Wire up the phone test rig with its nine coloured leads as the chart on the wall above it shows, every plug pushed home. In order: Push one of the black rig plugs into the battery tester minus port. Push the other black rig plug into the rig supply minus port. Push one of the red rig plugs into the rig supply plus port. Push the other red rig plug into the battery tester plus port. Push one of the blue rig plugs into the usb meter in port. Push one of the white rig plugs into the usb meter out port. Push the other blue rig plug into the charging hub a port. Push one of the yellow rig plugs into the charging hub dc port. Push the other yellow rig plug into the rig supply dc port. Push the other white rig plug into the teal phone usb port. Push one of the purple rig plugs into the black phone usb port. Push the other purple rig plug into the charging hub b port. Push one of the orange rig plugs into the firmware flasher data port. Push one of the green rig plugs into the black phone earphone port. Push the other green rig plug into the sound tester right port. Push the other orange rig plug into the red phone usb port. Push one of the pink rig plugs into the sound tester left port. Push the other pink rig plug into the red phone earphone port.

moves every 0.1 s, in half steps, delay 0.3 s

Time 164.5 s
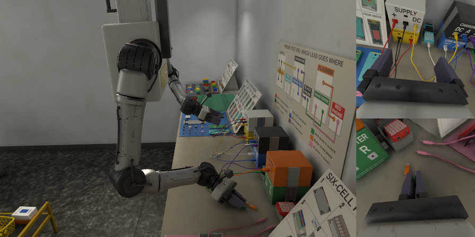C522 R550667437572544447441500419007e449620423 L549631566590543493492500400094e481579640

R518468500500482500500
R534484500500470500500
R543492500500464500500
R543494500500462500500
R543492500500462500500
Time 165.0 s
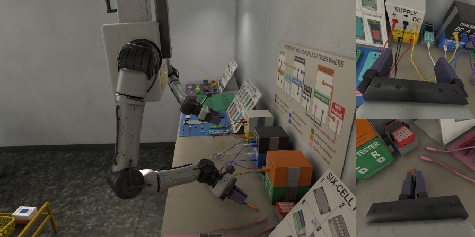C522 R552661437577544454449500414007e449619420 L549631566590543493492500400094e481579640

R542492503500462500500
R540494508502466499500
R534494518502470499500
R522496533500480500500
R514500543
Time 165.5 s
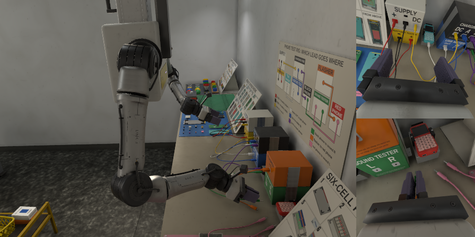C522 R564660437588544482480500402007e457615405 L549631566590543493492500400094e481579640

R514502543
R517500532
R513498516
hold
hold
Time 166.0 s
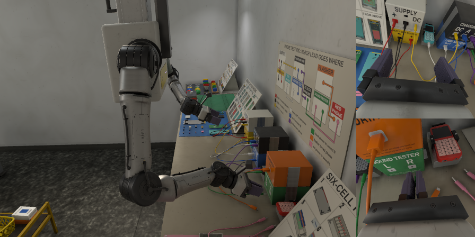C522 R569659447590544493492500400007e463615404 L549631566590543493492500400094e481579640

hold
hold
R508500498
R515500499
R520500499
